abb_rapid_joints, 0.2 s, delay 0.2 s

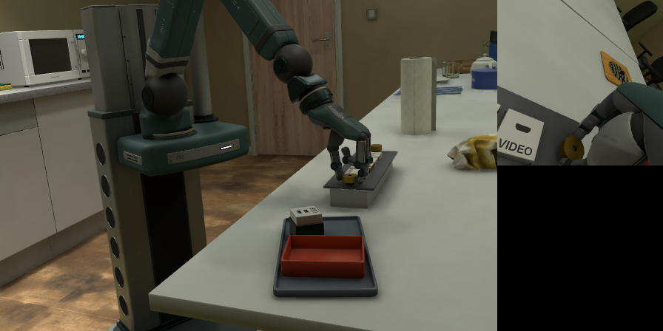R joints -10 21 117 5 0, 583 103 59, 0 0 -100, 99 16 0, 14, tips 15 25 124, 15 65 125, 7 44 70. Torso joints 470. Base. Camera 1216 -565 318, -80 55 -24, 58 81 -8
MoveAbsJ [-9.5,20.9,117.4,4.9,0.3], vmax, fine, tool0;
g_MoveTo 14.4;
Set_thumb [14.9,25.3,123.7];
Set_index [15.4,65.5,125.2];
Set_middle [6.9,43.9,70.1];
Set_torso [469.6];
Set_base [0.0,0.0,0.0];

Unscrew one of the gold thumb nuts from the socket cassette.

MoveAbsJ [-9.6,20.8,117.4,4.9,0.3], vmax, fine, tool0;
g_MoveTo 0.0;
Set_thumb [11.5,36.6,121.9];
Set_index [19.3,54.2,122.5];
Set_middle [6.9,43.9,69.8];
